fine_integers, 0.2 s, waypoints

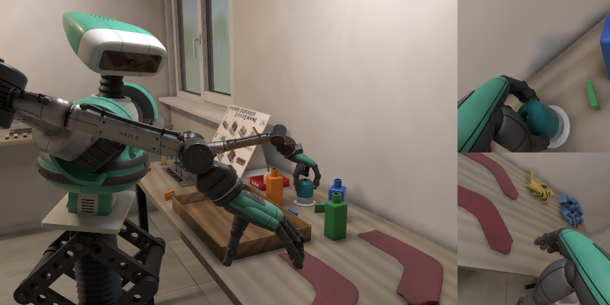R 383 -460 196, 0 0 -100, 100 0 0, 96, tips 15 -12 123, 21 106 124, 4 106 125, -13 107 122, -28 104 102. L 648 279 65, 0 1 -100, -95 -32 0, 51, tips 15 -13 124, 24 -77 125, 6 -80 125, -10 -43 56, -22 -42 51. Base. Camera 292 -1121 556, 6 97 -25, 100 -6 -2
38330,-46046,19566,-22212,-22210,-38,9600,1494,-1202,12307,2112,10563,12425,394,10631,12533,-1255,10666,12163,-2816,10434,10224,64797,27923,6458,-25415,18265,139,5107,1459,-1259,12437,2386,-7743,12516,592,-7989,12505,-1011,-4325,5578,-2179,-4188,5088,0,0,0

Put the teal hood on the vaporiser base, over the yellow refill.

38516,-46000,19548,-22217,-22209,-3,9600,1492,-1200,12307,2113,10562,12425,393,10631,12533,-1256,10666,12164,-2816,10434,10224,64397,27948,5258,-15015,27578,131,3732,1770,-4737,11636,2203,-6220,12249,602,-6276,12074,-1042,-4288,5589,-2106,-4092,5158,-3,-55,-3
